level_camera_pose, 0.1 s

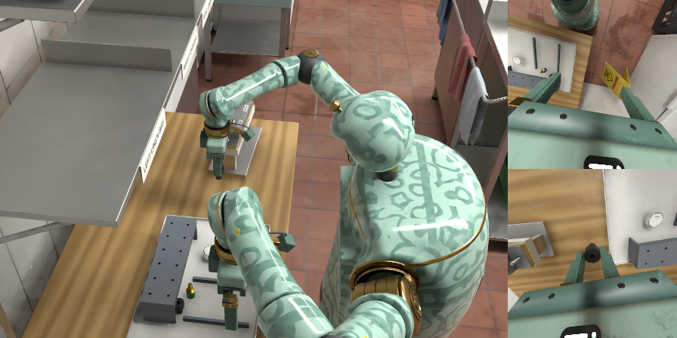R -80 1056 1210, -1 100 -1, -6 -1 -100, 29. L -18 869 646, 0 100 0, -11 0 -99, 110. Base. Camera 1221, 1 66 75, 100 -2 0
R480764553499600499494499400029 L495717411500600500489500401110 B500500500

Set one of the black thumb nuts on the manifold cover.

R481759565500600500488500401016
